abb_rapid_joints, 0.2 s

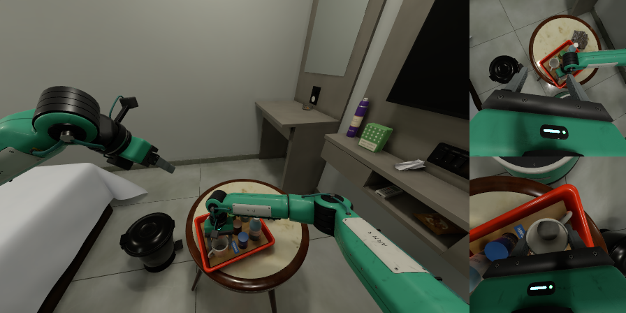R joints 71 8 -94 82 -94 86 -114, 498 60 531, -26 -2 -96, -14 99 2, 70. L joints 91 59 -58 129 -94 90 45, 503 215 936, 52 -25 -82, -43 -90 0, 82. Torso joints 371. Base. Head 0 32. Camera 144 1 1185, 85 0 -53, 0 -100 0
T_ROB_R: MoveAbsJ [70.9,7.9,-94.4,82.2,-93.7,85.7,-113.6], vmax, fine, tool0;
T_ROB_R: g_MoveTo 69.6;
T_ROB_L: MoveAbsJ [91.4,58.9,-58.0,129.5,-93.5,90.2,44.5], vmax, fine, tool0;
T_ROB_L: g_MoveTo 81.9;
Set_torso [371.1];
Set_base [0.0,0.0,0.0];
Set_head [0.0,31.6];

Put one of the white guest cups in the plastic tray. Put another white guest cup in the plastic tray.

T_ROB_R: MoveAbsJ [70.9,8.1,-94.2,82.4,-93.3,85.7,-113.7], vmax, fine, tool0;
T_ROB_R: g_MoveTo 59.6;
Set_base [0.0,0.1,0.0];
